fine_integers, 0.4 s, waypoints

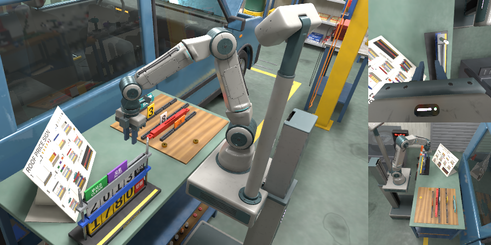R 396 296 1125, 0 0 -100, -100 2 0, 28. Base. Camera -256 1067 1905, 40 -72 -56, -84 -53 9
39571,29607,112538,-22006,22369,5,2756,0,0,0

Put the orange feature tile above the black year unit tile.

42884,15003,108702,-22021,22405,-14,2756,0,1,2
